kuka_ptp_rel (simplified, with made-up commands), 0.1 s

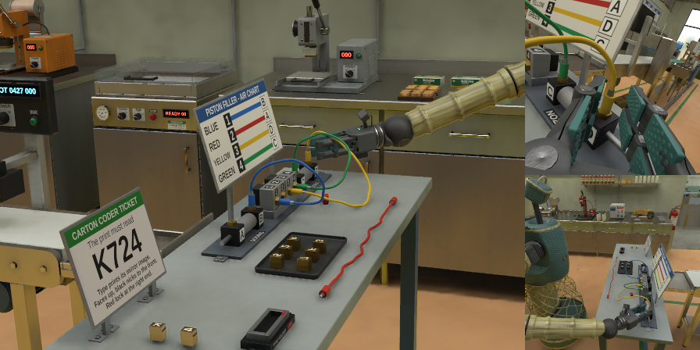R joints 100 65 59 97 -135 23 -137, 878 -315 89, 67 73 -10, 74 -68 0, 28. Torso joints 537. Camera -44 1609 617, 48 -84 -27, -87 -49 -3

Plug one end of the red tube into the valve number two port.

PTP_REL {A1 1.57, A2 0.93, A3 -0.28, A4 2.35, A5 0.47, A6 -5.82, A7 0.11}
